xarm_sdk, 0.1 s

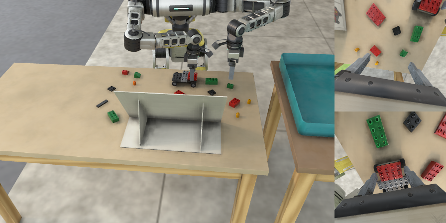R 286 52 54, 0 0 -100, 99 -17 0, 74. L 407 220 152, 0 0 -100, -99 16 1, 106. Base. Camera 1615 -70 948, -76 -1 -65, 1 100 -3
right.set_servo_cartesian([285.6, 52.3, 54.0, 179.8, 0.2, 80.3])
right.set_gripper_position(569)
left.set_servo_cartesian([407.5, 220.1, 152.2, 179.7, 0.1, -99.5])
left.set_gripper_position(816)
base.move(0.0, 0.0, 0.0)

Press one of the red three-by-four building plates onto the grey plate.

right.set_servo_cartesian([285.6, 52.3, 67.0, 179.8, 0.2, 80.3])
right.set_gripper_position(291)
left.set_servo_cartesian([407.4, 220.0, 151.7, 179.7, 0.1, -99.5])
base.move(0.0, -0.1, 0.0)
